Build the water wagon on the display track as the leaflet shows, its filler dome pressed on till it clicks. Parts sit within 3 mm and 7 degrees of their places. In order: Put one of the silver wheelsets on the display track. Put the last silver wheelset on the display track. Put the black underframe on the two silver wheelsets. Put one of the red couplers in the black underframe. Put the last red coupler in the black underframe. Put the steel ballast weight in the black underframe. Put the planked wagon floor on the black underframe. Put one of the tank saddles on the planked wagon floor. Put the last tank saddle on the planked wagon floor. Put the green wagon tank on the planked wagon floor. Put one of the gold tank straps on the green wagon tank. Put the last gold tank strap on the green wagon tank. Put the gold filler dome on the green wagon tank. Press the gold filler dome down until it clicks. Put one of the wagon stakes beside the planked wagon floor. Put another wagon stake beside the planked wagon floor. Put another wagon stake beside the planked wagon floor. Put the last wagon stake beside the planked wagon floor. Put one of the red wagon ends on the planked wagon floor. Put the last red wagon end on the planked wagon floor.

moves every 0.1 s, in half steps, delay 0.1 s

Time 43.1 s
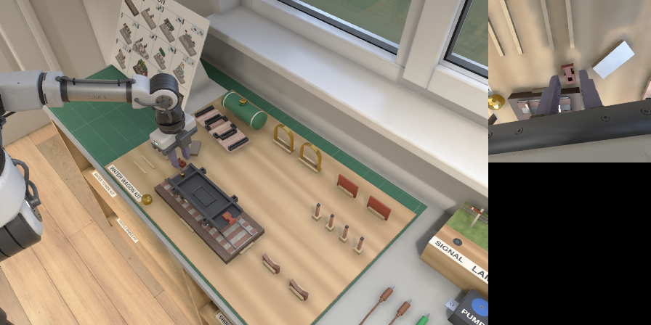C549 R446700425500600500565500576028e361620402

R500510500
R500506498
Re498496500
R500500500
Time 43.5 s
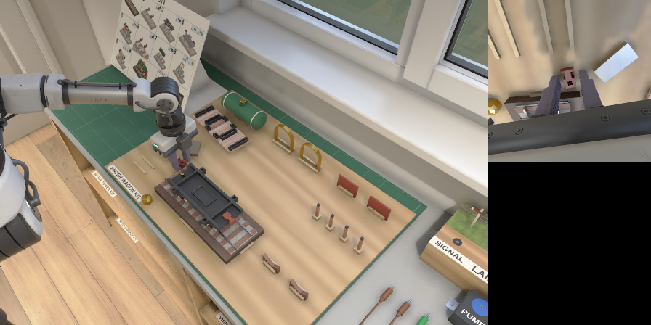C549 R446702425500600500565500576028e362621402

R500500500500500500483
hold
R500500500
hold
hold
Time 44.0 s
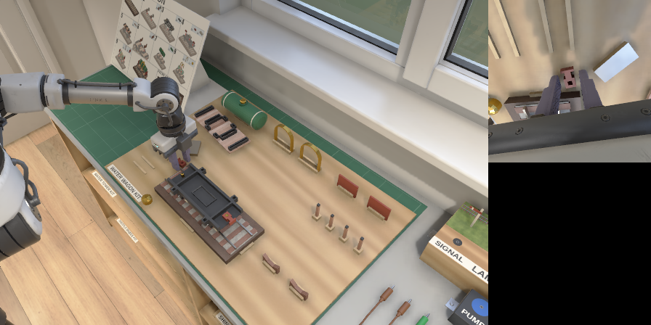C549 R446702425500600500565500576024e362621402

hold
hold
hold
R500496500500500500496
R500488500
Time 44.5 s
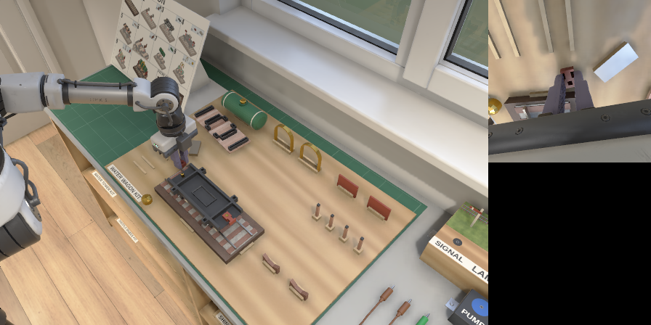C549 R446701425500600500565500576014e362621402

R501466496500502500500
R502442490
R505422472500506500500e492454499
R511416451500508500500
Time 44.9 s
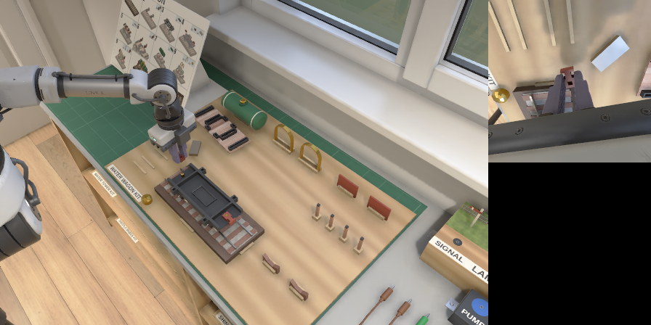C549 R447691422500600500567500575014e360615401

R515426430500510500500
R517444420500510500500
R517472422500510502500e507480505
R514496436498510502500e515490507
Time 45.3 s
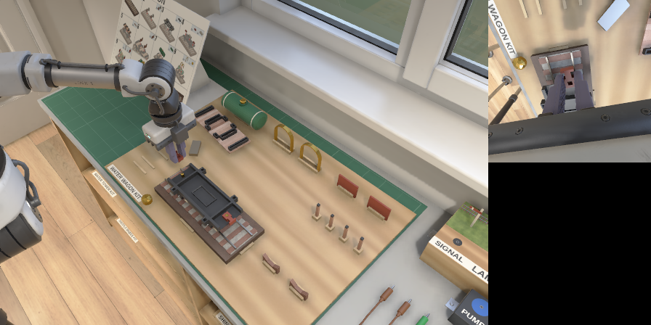C549 R450679407500600501572499570014e361608401

R509512461e511502506
R503518486
hold
hold
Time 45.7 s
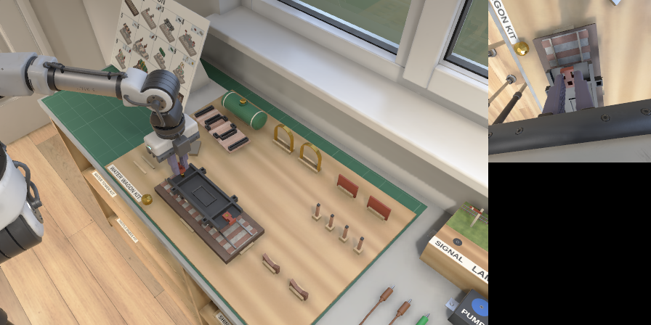C549 R451681402500600499573501568014e362609402

hold
R502506500502500498500
R502510500
R500512500
R500512500
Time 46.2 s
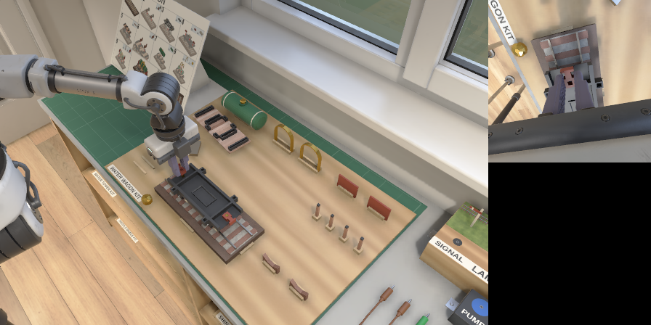C549 R452682403501600500574499568014e362610402

R500512500
R500512500
R500512500
R500510500
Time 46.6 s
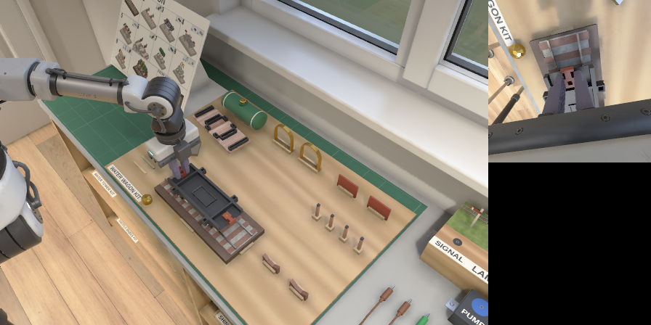C549 R451685403501600500573499568014e362612402

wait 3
R500500500500500500510
R500500500500500500509
hold
hold
